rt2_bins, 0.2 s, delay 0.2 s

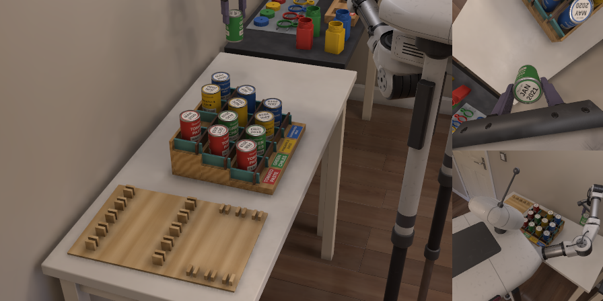R 793 -18 265, 0 0 -100, 22 98 0, 53. Base. Camera -316 1442 1056, 51 -64 -57, -80 -60 -3

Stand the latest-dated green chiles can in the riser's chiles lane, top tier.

0 114 164 129 128 128 121 155 128 128 128
